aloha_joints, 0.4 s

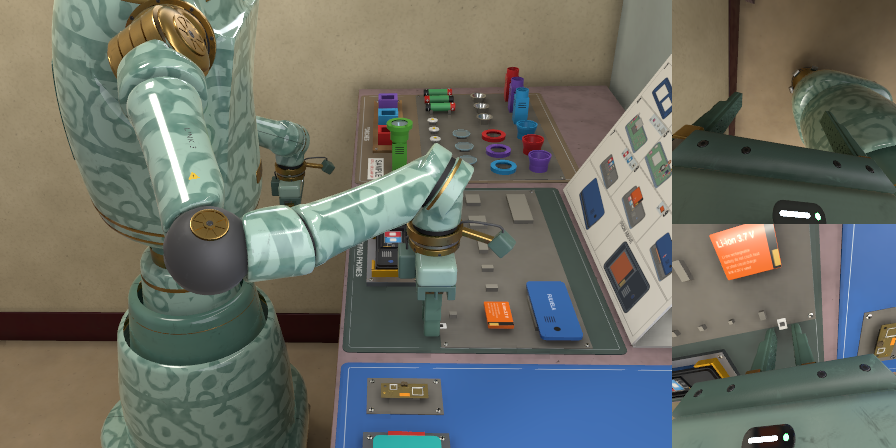R joints 43 64 -42 111 104 -113 -107, 434 -362 814, -1 0 -100, 1 -100 0, 22. L joints -31 12 4 113 37 -85 26, 169 309 570, -1 -1 -100, 1 -100 1, 110. Torso joints 266. Base. Camera 366 -1147 1433, -6 86 -51, 100 5 -4
[-0.537, 0.210, 0.070, 1.966, 0.654, -1.490, 0.461, 1.00, 0.750, 1.110, -0.732, 1.936, 1.816, -1.967, -1.865, 0.20, 0.266, 0.000, 0.000, 0.000]

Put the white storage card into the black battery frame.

[-0.537, 0.209, 0.070, 1.966, 0.654, -1.491, 0.461, 1.00, 0.750, 1.111, -0.732, 1.934, 1.817, -1.967, -1.868, 0.08, 0.266, 0.000, 0.000, 0.000]
